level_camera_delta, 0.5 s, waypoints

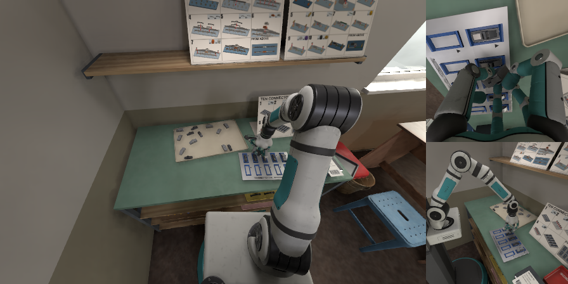R 288 725 531, -1 100 0, 87 1 49, 19, tips 0 -19 147, 25 -8 108, 10 13 147, -8 14 146, -25 -9 108. Base. Camera 794, 0 77 64, 100 0 0

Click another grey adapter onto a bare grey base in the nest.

R590504493500554500485t500510495i500500500m498495497r503492496l500500501 B500500500
